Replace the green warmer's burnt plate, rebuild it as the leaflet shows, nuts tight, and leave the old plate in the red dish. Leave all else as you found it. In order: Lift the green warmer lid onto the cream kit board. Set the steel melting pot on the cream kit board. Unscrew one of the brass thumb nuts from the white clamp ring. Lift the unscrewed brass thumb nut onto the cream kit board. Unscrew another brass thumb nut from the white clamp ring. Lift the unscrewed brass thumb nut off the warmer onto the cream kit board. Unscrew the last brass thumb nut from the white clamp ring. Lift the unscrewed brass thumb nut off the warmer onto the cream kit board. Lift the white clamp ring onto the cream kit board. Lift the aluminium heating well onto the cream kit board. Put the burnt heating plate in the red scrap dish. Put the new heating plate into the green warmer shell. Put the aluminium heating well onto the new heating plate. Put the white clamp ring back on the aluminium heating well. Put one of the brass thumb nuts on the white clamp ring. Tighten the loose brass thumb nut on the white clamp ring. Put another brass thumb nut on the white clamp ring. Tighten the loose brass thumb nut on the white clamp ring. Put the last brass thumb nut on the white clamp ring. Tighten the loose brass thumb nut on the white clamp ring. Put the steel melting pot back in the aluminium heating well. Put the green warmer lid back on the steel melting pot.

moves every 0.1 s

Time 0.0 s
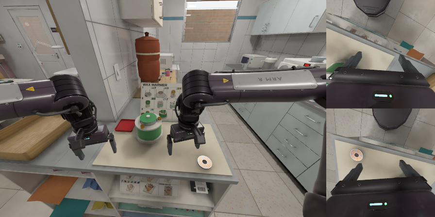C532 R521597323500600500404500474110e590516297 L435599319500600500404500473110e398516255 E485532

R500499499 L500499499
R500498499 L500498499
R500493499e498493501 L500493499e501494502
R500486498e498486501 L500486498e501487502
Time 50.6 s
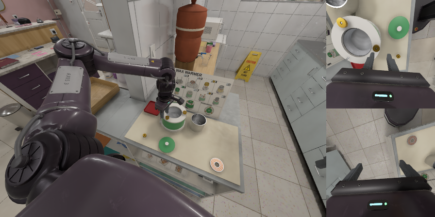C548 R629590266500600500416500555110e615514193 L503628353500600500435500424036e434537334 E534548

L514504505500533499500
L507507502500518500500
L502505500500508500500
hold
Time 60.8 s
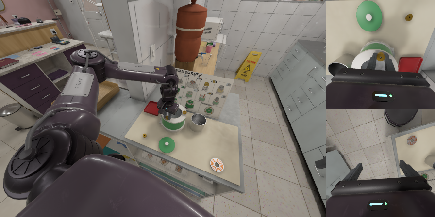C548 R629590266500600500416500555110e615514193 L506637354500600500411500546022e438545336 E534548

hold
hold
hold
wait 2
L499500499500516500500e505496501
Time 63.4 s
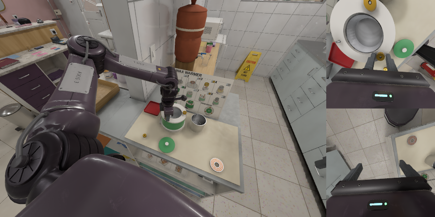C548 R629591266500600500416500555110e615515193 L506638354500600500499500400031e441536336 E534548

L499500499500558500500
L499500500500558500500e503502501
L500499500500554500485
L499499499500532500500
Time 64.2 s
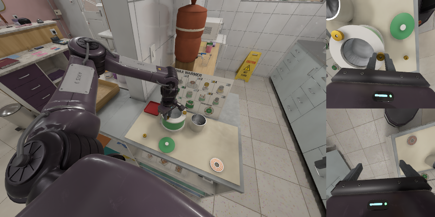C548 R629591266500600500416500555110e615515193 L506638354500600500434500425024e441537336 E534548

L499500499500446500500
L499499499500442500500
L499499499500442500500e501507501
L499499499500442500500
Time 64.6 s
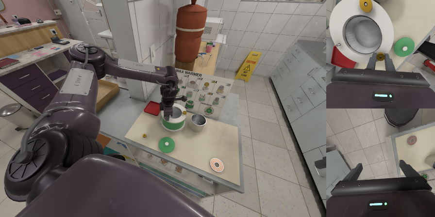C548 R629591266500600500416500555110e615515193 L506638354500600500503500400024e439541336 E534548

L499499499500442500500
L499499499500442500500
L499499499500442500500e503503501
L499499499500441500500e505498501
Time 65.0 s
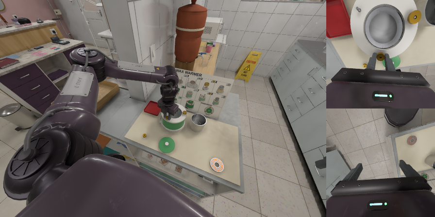C548 R629590266500600500416500555110e615514193 L506637354500600500586500449024e438543336 E534548

L499499499500441500500
L499499499500442500500e504501501
L499499499500442500500e503495500
L499499499500442499500
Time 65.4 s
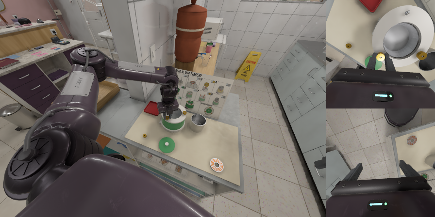C548 R629591266500600500416500555110e615514193 L506637354500600500594500535024e439543336 E534548

L499499499500442500500e503502501
L499499499500442500500e504498501
L499499499500442499500
L499499499500442500500e502499500
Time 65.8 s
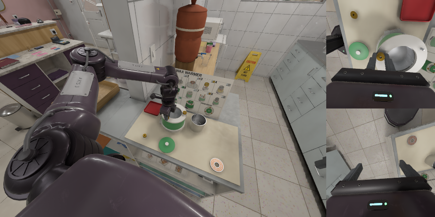C548 R629591266500600500416500555110e615514193 L506637354500600500531500595024e438544336 E534548

L499499499500441500500e504498501
L499499499500441500500
L499499499500442500500e505499501
L499499499500442500500e503495500
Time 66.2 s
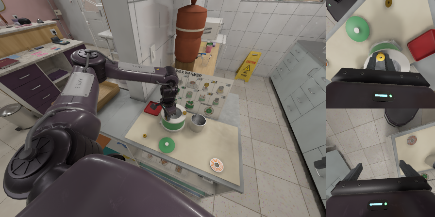C548 R629591266500600500416500555110e615515193 L506638354500600500445500584024e439544336 E534548

L499499499500446499510
L499499499500468500507
L499499499500493500500
L499499499500515500500
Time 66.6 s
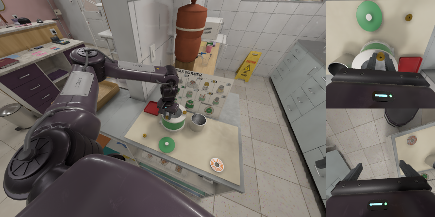C548 R629590266500600500416500555110e615514193 L506637354500600500412500548024e438544336 E534548

L499499499500531500500
L499499499500545500500e504492500
L499499499500554500500
L500499499500558500500
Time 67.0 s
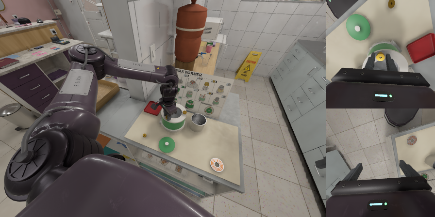C548 R629590266500600500416500555110e615514193 L506637354500600500458500591031e439541336 E534548

L500500499500558500500e505491500
L499499500500558500500
L499499499500558500500
L499500499500558500500e506491500
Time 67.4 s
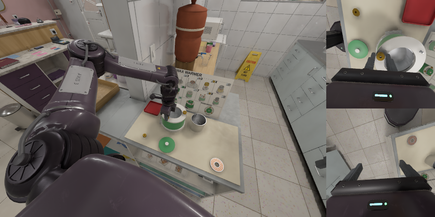C548 R629590266500600500416500555110e615514193 L506637354500600500545500590031e440538336 E534548

L499500499501558500500
L499499499501559500500
L499499499500558500500e503499500
L499499499500558500500
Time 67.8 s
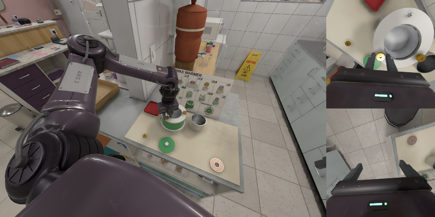C548 R629591266500600500416500555110e615514193 L506637354500600500598500521031e441535336 E534548

L499500499500558500500e501503501
L499499500500558500500
L498500500500558500500e502503501
L499499499500559500500
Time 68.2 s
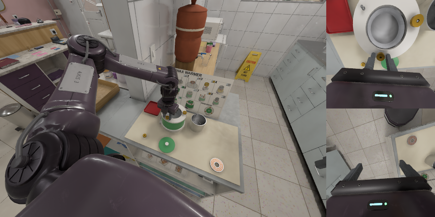C548 R629590266500600500416500555110e615514193 L506637354500600500578500437031e441535336 E534548

L499499499500559500500e502502501
L500499499500558500500
L499500499500558500500e503502501
L499499499500558500500
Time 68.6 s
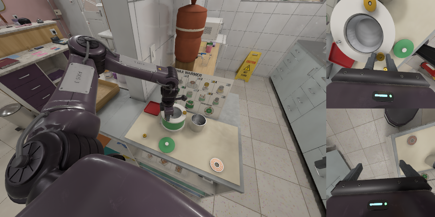C548 R629591266500600500416500555110e615515193 L506637354500600500499500400031e441536336 E534548

L498499499500554500485
L499499499500532499500
hold
hold
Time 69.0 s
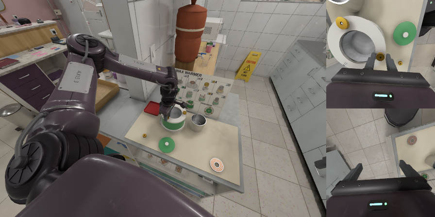C548 R629591266500600500416500555110e615515193 L506637353500600500450500413031e441534335 E534548

hold
hold
hold
hold
hold
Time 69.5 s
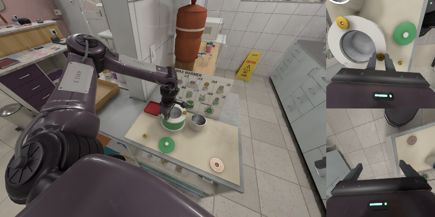C548 R629591266500600500416500555110e615515193 L506637354501600500451500413023e441534335 E534548

hold
L499499499500484500500
L499499499500467500500
L499499499500455500500
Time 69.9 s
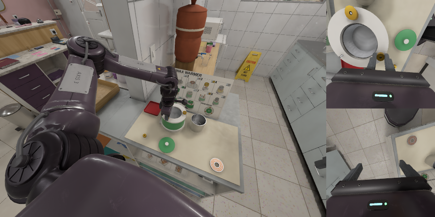C548 R629591266500600500416500555110e615515193 L506637354500600500482500402022e441536335 E534548

L499499499500447500500
L499499499500443500500
L499499499500442500500
L499499499500441500500e500506501
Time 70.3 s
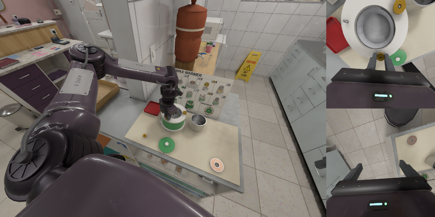C548 R629591266500600500416500555110e615514193 L506637354500600500564500423022e439541336 E534548

L499499499500442500500
L499499499500442500500
L499499499500441500500
L499499499500442500500e503500501
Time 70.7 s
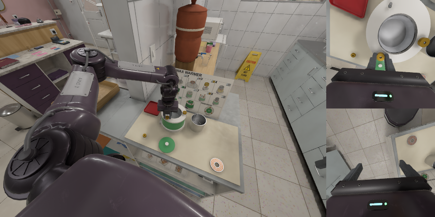C548 R629590266500600500416500555110e615514193 L506637354500600500600500503022e438544336 E534548

L499499499500442499500e502495500
L499499499500442500500
L499499499500442500500e504501501
L500499499500442499500e502498500
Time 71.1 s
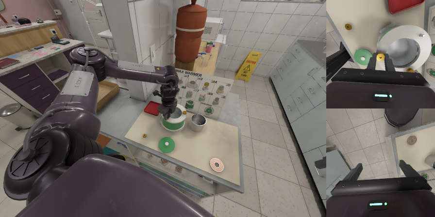C548 R629591266500600500416500555110e615515193 L506637354500600500561500579022e439543336 E534548

L500499499500441499500
L500499499500442500500e503500501
L500499499500442500500
L500499499500441499500e502498500
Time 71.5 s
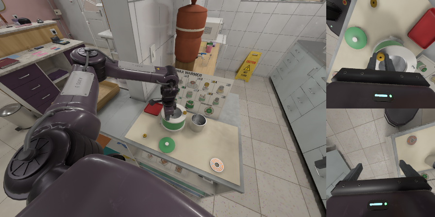C548 R629591266500600500416500555110e615514193 L506637354500600500476500597022e439543336 E534548

L500499499500441499500e503497500
L499499499500442500500
L499499499500446500500
L499498499500467500500
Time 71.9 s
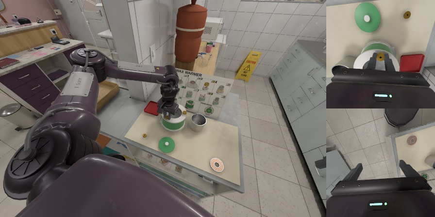C548 R629590266500600500416500555110e615514193 L506637354500600500413500549022e438544336 E534548

L499497499500489500500e501497500
hold
hold
L499499500500500500500
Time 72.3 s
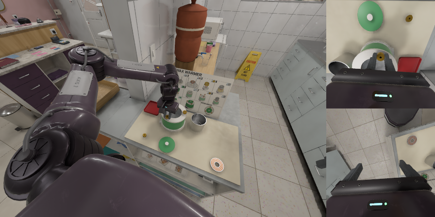C548 R629590266500600500416500555110e615514193 L506635354500600500411500545022e438543336 E534548

L499499500
hold
hold
L499491499e502493500
L498484498500502500500e502487499
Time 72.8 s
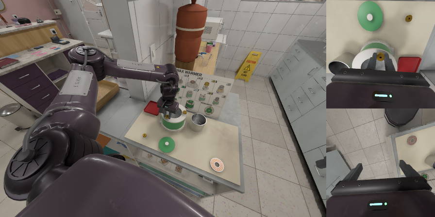C548 R629590266500600500416500555110e615514193 L506635354500600500411500545022e438542336 E534548

L495485496500514500500e498487498
L491490492500527500500e493491497
L487497490500537500500e492496497
L485503489500542500500e491499497
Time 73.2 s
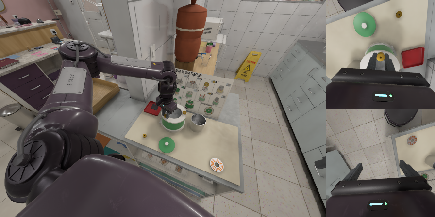C548 R629591266500600500416500555110e615515193 L503631351500600500433500574022e434538334 E534548

L485507489500544500500e491500497
L485510488500545500500e492501497
L485512488500545500500e490504497
L486512488500545500500
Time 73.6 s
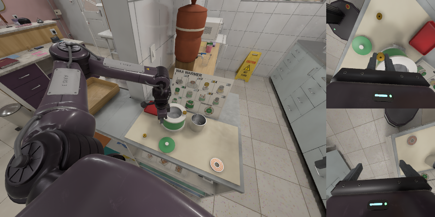C548 R629591266500600500416500555110e615514193 L497634347500600500487500599022e429539333 E534548

L485514488500545500500
L485516488500545500500
L486519488500544500500
L485522488501544500500e492513498
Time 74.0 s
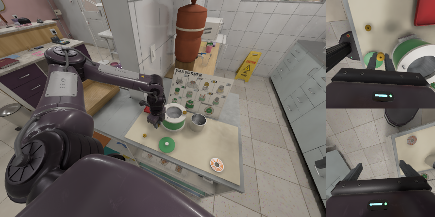C548 R629590266500600500416500555110e615514193 L491643341500600500560500580022e425541331 E534548

L485526488501544500500e489521497
L486530489500543500500e492521498
L489534491500535500500e497519500
Re500497503 L492534494500525499500e501518501
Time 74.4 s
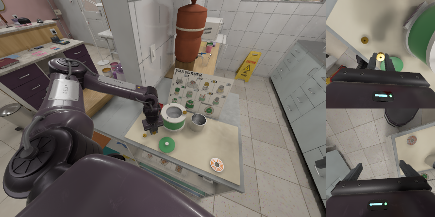C548 R630590266500600500416500555110e615514194 L485656337500600500595500530022e421550330 E534548

L495528496500514499500e503514501
L498521498500505500500
L499514499
L500508499501501500514
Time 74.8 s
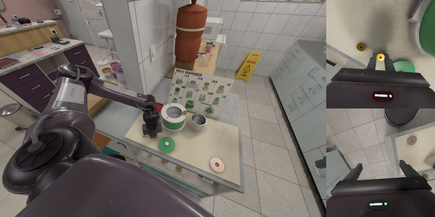C548 R630590266500600500416500555110e615514193 L484666336500600500598500518022e423555331 E534548

L500503499
L499501499
hold
hold
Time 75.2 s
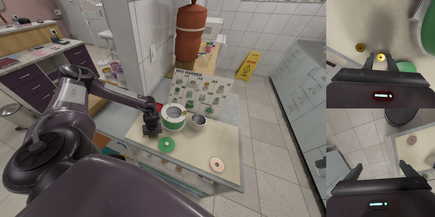C548 R630590266500600500416500555110e615514194 L484668336500600500599500517036e423555331 E534548

hold
L500490499
L500481499
L499474499
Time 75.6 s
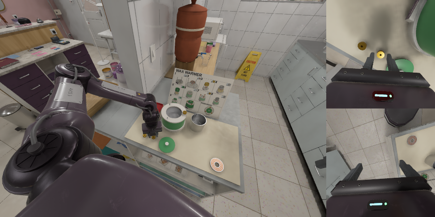C548 R629590266500600500416500555110e615514193 L484662336500600501599500517036e421554330 E534548

L499470499
L500465500499501500500
L502462501499504500500
L509456504500513500500
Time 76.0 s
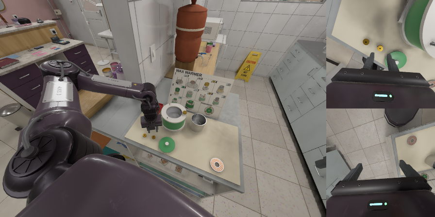C548 R630590266500600500416500555110e615514194 L485646337500600500599500511036e417550328 E534548

L515452507500523500500e509481504
L522457511500533500500e521477509
L527464514500541501500e528472511
L530473516500545501500e534473511
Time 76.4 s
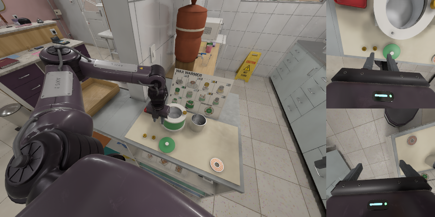C548 R630591266500600500416500555110e615514194 L495628342500600500591500458036e424540331 E534548

L530480517500546500500e535474508
L530486516500546500500e535477507
L529489516501546500500e535484506
L529492515500546499500e535488504
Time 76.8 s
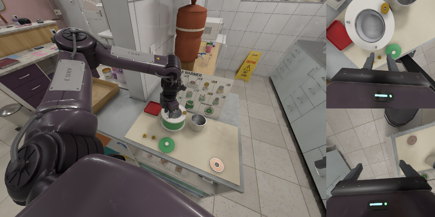C548 R629591266500600500416500555110e615514193 L509623350500600500541500409036e438530334 E534548

L529496516500546499500
L530498516501546500500
L530501516500547500500
L529504516500547500500
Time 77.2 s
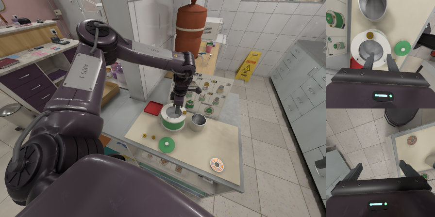C548 R629590266500600500416500555110e614514193 L522623358500600499472499404036e454527334 E534548

L528507516500545499500
L526510514501541499500e535508499
L522513512501536499500e531514500
L513513507500523500500e522513500
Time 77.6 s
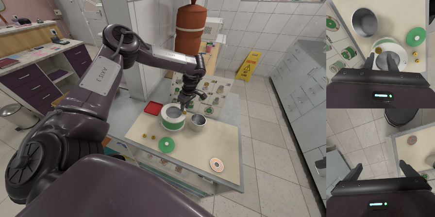C548 R629591266500600500416500555110e614514193 L533628364500600500423500436036e468529334 E534548

L505510503500511500500
L501506501501504499500
L499501500501501499500
hold
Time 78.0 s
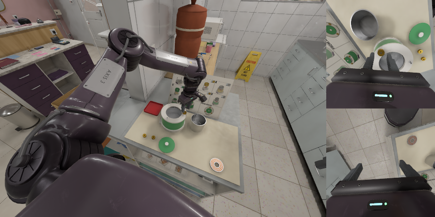C548 R629591266500600500416500555110e614514193 L535630364500600500420500441036e471531334 E534548

hold
hold
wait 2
L497500500
hold
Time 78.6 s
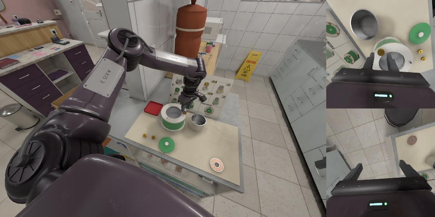C548 R629591266500600500416500555110e614514193 L534630365500600500420500440036e471531334 E534548

hold
hold
L499506499
L499512499
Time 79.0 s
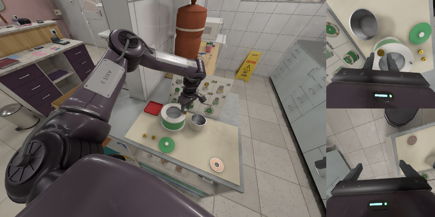C548 R629591266500600500416500555110e614514193 L534632365500600500420500440036e471532334 E534548

L498514499
L498512500
L498509500500500500500
L498507499
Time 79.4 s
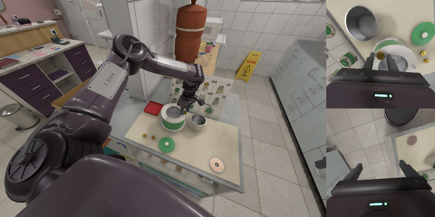C548 R629591266500600500416500555110e614514193 L534638364500600500420500440036e472535335 E534548

L499503499
hold
hold
L499499499500500500476
hold
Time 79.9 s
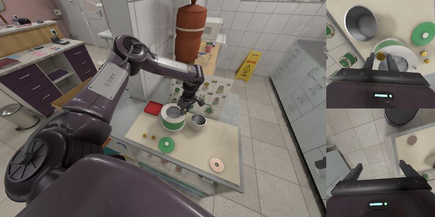C548 R629591266500600500416500555110e614514193 L534638364500600500420500440036e472535335 E534548

hold
hold
hold
hold
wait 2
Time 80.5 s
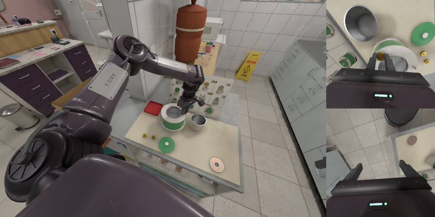C548 R629591266500600500416500555110e614514193 L534638364500600500420500440024e473535335 E534548

L499500500500485500500
L499500500500468500500
L499500500500454499500
L499500500500445499500
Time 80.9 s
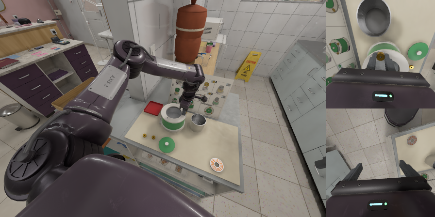C548 R629591266500600500416500555110e614514193 L534638364500600500462500408024e471539336 E534548

L499500500500442500500
L499500500500442500500
L499500500500442499500
L499500500500441500500e499507501
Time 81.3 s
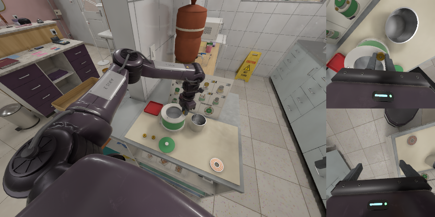C548 R629591266500600500416500555110e614514193 L534638364500600500548500412024e469545337 E534548

L499500500500441500500e502504500
L499500500500441500500e504501499
L499500501500442500500e504498499
L499500501500442500500e502501500
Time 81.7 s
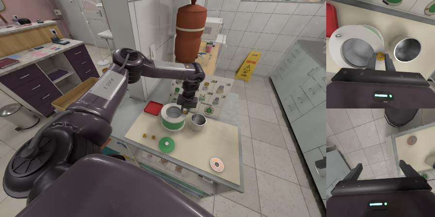C548 R629590266500600500416500555110e614514194 L534638364500600500598500483024e469544337 E534548

L498500501500442500500e502502500
L498500501500442500500e504501499
L498499501500441500500e504500499
L498499501500441500500e502503500
